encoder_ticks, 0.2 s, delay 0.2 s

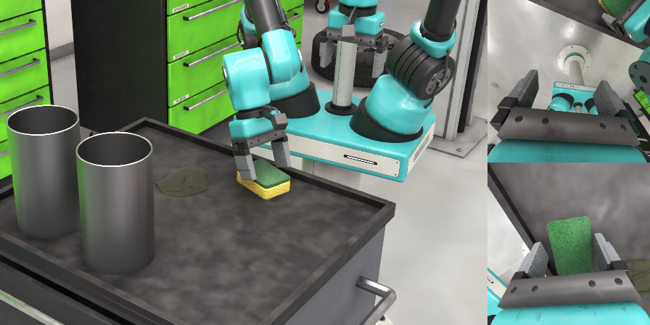R joints -30 44 96 -7 32 -31, 630 72 975, 16 35 -92, 91 -42 0, 78. L joints -24 13 108 -19 69 33, 497 184 1167, 0 0 -100, 0 -100 0, 94. Camera 1879 620 1711, -80 -38 -47, -44 90 3
1710,2546,3145,1966,2409,1691,78,1771,2190,3274,1826,2838,2421,94

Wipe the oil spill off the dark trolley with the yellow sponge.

1712,2565,3144,1963,2392,1693,44,1771,2191,3273,1826,2838,2421,94
